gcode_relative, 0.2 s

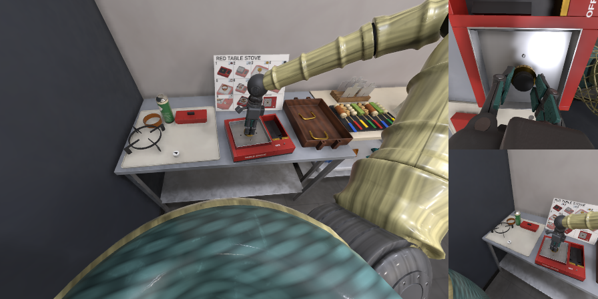R 618 -317 105, 0 1 -100, -92 38 0, 45. Head -17 53. Camera 121 -23 655, 58 -18 -80, -30 -95 0

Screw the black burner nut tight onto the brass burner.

G91 G1 X-0.4 Y-0.1 Z-0.1 A-0.1 B-0.2 C-1.3 S52.2
